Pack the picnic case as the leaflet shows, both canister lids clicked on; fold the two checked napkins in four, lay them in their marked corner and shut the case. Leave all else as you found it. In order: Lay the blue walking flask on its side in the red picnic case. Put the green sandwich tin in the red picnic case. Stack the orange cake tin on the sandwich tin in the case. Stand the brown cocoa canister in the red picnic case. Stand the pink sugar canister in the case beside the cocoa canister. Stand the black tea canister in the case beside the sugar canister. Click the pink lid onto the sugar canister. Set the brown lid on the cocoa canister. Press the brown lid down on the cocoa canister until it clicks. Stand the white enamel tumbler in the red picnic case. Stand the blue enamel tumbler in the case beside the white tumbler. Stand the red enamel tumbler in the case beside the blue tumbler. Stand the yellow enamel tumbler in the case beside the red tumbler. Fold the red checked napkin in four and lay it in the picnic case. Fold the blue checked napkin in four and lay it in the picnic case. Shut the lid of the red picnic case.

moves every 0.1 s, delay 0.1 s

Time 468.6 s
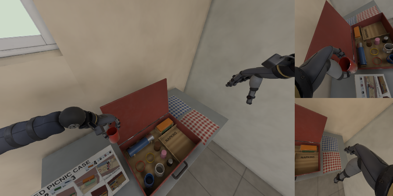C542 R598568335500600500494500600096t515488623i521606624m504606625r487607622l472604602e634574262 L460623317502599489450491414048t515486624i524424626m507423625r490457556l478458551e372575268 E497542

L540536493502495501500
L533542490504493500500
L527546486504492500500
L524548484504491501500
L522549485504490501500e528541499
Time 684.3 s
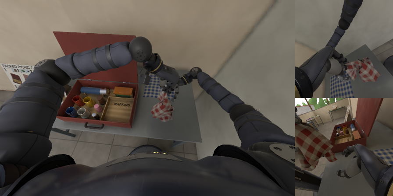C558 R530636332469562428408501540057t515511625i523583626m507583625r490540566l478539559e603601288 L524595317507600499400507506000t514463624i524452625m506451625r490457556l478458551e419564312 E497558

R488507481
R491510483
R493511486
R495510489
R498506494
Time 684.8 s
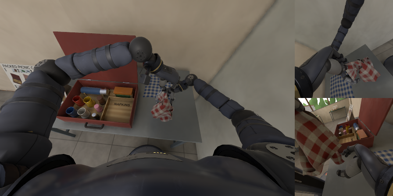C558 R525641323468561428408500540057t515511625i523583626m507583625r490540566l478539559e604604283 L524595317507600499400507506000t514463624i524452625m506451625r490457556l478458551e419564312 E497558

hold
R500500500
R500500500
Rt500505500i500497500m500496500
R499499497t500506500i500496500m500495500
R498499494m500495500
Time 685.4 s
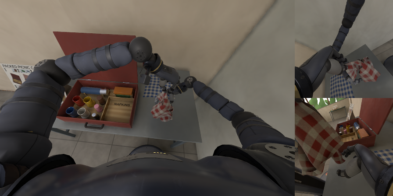C558 R524642321468561428408500540051t515514625i523581626m507580625r490540566l478539559e605604283 L524595317507600499400507506000t514463624i524452625m506451625r490457556l478458551e419564312 E497558

R498499493t500504500i500495500m500495500
R498499494t500504500i500495500m500495500
R498499496t500504500i500494500m500495500
Rt500504500i500494500m500495500
Rt500505500i500493500m500495500
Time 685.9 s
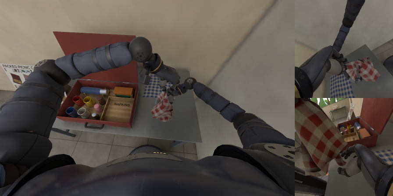C558 R523642319468561428409500540037t515520625i523573626m506572625r490540566l478539559e606604281 L524595317507600499400507506000t514463624i524452625m506451625r490457556l478458551e419564312 E497558

Rt500505500i500493500m500495500
Rt500505500i500493500m500495500
Rt500505500i500493500m500495500
Rt500506500i500493500m500495500
Rt500506500i500493500m500494500
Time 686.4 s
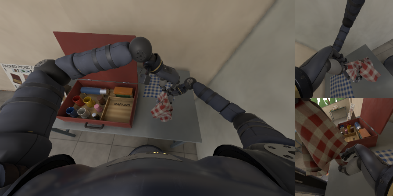C558 R523642319468561428409500540020t515528625i523562626m506564626r490540566l478539559e606604281 L524595317507600499400507506000t514463624i524452625m506451625r490457556l478458551e419564312 E497558

Rt500506500i500493500m500494500
Rt500506499i500493499m500494499
Rt500506499i500492499m500494499
Rt500505500i500493499m500495500
Ri500494499m500496500
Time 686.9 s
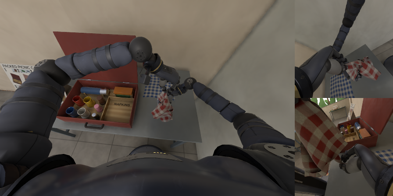C558 R523642319468561428408500540001t515537624i524551626m506555625r490540566l478539559e606604281 L524595317507600499400507506000t514463624i524452625m506451625r490457556l478458551e419564312 E497558

Rt500504500m500496500
Rt500506500m500495500
Rt500507499m500495500
Rt500503499m500494499
Rt500511496i498495498m499495497r500500499
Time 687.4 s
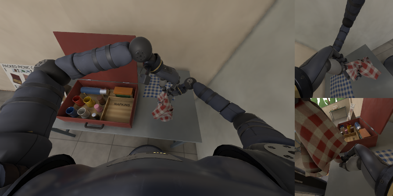C558 R523642319468561428408500540000t515537626i524549625m507552627r490540566l478539559e606604281 L524595317507600499400507506000t514463624i524452625m506451625r490457556l478458551e419564312 E497558

Rt501518494i497492497m499493496r500500497l501500498
Rt502524492i497490496m498491495
Rm499491495r500500497l501501497
Rr500500497
Ri496491496r500500497l501500498
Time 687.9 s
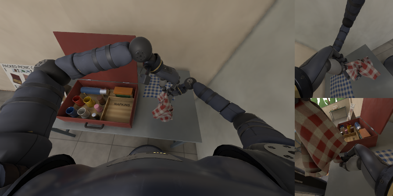C558 R523642319468561428408500540000t516539625i525548625m507551626r490540562l479540556e606604281 L524595317507600499400507506000t514463624i524452625m506451625r490457556l478458551e419564312 E497558

Rm499491495r500500497l500500498
Rr500500497l500500498
Rl500500498
Rr500501497l500501498
Ri496490496l500501498
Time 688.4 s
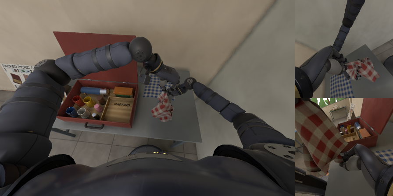C558 R523642319468561428409500540000t516539625i525549625m507551626r490540558l479540553e606604281 L524595317507600499400507506000t514463624i524452625m506451625r490457556l478458551e419564312 E497558

R500501500
R500503500r500501499l500501499
R499506500l500501499
R498510500r499501499
R498513501r499501499
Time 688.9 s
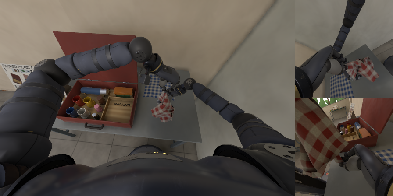C558 R523644319468561428408500540000t515539625i525548625m507551626r490542556l478542551e604605281 L524595317507600499400507506000t514463624i524452625m506451625r490457556l478458551e419564312 E497558

R498516502
R497517502r500501500
R497517501
R497517501
R497516501
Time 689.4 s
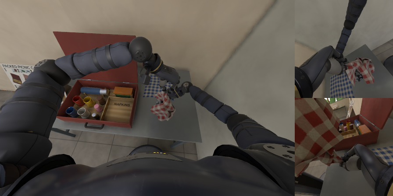C558 R521653320468561428408500540000t515539625i525548625m507551626r490543556l478542551e600608282 L524595317507600499400507506000t514463624i524452625m506451625r490457556l478458551e419564312 E497558

R498513500
R499509500
R500505500
R500502500
hold
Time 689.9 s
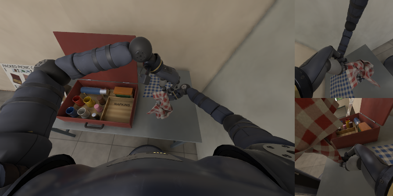C558 R521658320468561428408500540000t515539625i525548625m507551626r490543556l478542551e598610282 L524595317507600499400507506000t514463624i524452625m506451625r490457556l478458551e419564312 E497558

hold
hold
hold
hold
hold
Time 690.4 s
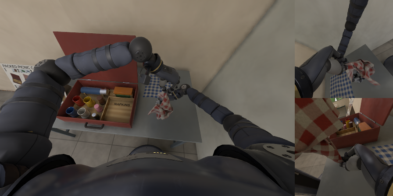C558 R521658320468561428409500540000t515539625i525548625m507551626r490543556l478542551e598610282 L524595317507600499400507506000t514463624i524452625m506451625r490457556l478458551e419564312 E497558

hold
hold
hold
hold
hold
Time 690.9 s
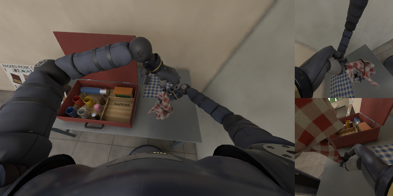C558 R521658320468561428409500540000t515539625i525548625m507551626r490543556l478542551e598610282 L524595317507600499400507506000t514463624i524452625m506451625r490457556l478458551e419564312 E497558

hold
hold
hold
hold
hold
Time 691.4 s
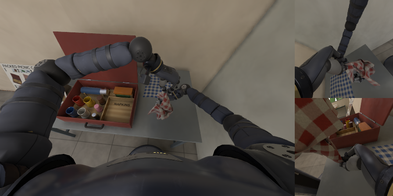C558 R521658320468561428409500540000t515539625i525548625m507551626r490543556l478542551e598610282 L524595317507600499400507506000t514463624i524452625m506451625r490457556l478458551e419564312 E497558

hold
hold
hold
hold
hold
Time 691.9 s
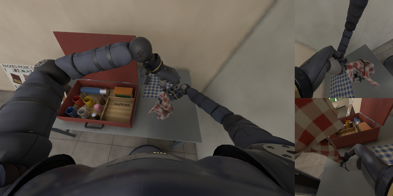C558 R521658320468561428409500540000t515539625i525548625m507551626r490543556l478542551e598610282 L524595317507600499400507506000t514463624i524452625m506451625r490457556l478458551e419564312 E497558

hold
hold
hold
hold
hold
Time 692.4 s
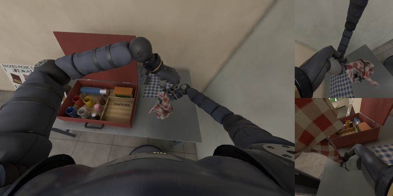C558 R521658320468561428409500540000t515539625i525548625m507551626r490543556l478542551e598610282 L524595317507600499400507506000t514463624i524452625m506451625r490457556l478458551e419564312 E497558

hold
R500501500
R499503500
R499505500
R499506500
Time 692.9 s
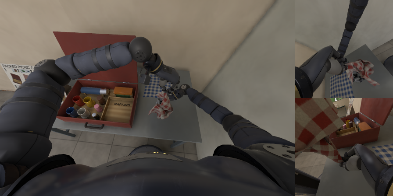C558 R521659320468561428408500540000t515539625i525548625m507551626r490543556l478542551e598610282 L524595317507600499400507506000t514463624i524452625m506451625r490457556l478458551e419564312 E497558

R500506500
R500506499
R500506499
R499506500
R499506500
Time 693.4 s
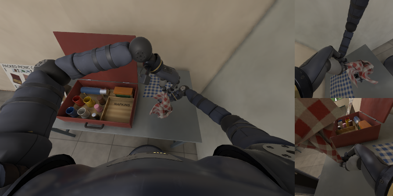C558 R520662320468561428408500540000t515539625i525548625m507551626r490543556l478542551e596611282 L524595317507600499400507506000t514463624i524452625m506451625r490457556l478458551e419564312 E497558

R499506500
R500506500
R500506500 L500499500
R500506500
R499506500
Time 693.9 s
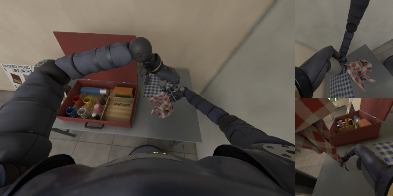C558 R520665320468561428408500540000t515539625i525548625m507551626r490543556l478542551e594612282 L524595317507600499400507506000t514463624i524452625m506451625r490457556l478458551e419564312 E497558

R499506500
R499506500
R500505500
R500503499
hold
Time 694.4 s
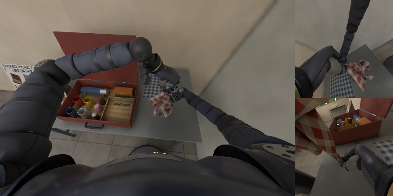C558 R520668320468561428408500540000t515539625i525548625m507551626r490543556l478542551e593613282 L524595317507600500400507506000t514463624i524452625m506451625r490457556l478458551e419564312 E497558

Li494517492
hold
hold
Lt506464482m498518489
hold
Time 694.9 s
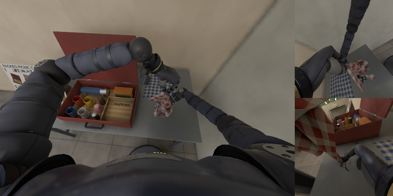C558 R520668320468561428408500540000t515539625i525548625m507551626r490543556l478542551e593613282 L524595317507600499400507506000t513464624i524453625m506451625r490457556l478458551e419564312 E497558

hold
Lt506463482
hold
hold
hold
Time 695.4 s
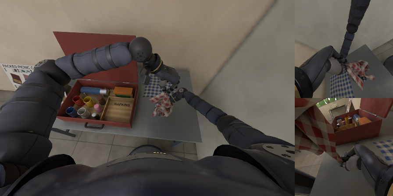C558 R520668320468561428408500540000t515539625i525548625m507551626r490543556l478542551e593613282 L524595317507600499400507506000t514463624i524453625m506451625r490457556l478458551e419564312 E497558

hold
hold
hold
R500496500
R500493500t501510496i499500500m499500498r500499502l500499501
R500495500t500490499i502517502m499517500r500499504l501499503
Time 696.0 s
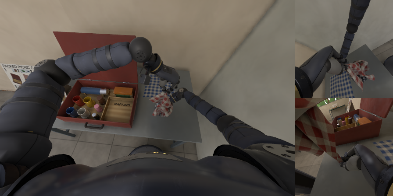C558 R520667320468561428408500540000t515539625i525548625m507551626r490543556l478542551e594613282 L524595317507600499400507506000t514463624i524453625m506451625r490457556l478458551e419564312 E497558

R500498500t500476499i500529501m499527500r500497507l501497506
Rt500472500i499529499m500524500r500498507l501498507
Rt500482500m500514500r500499505 Lm498513492
Ri499507499 Lm498513492
Rm500502500r500500502l500500501
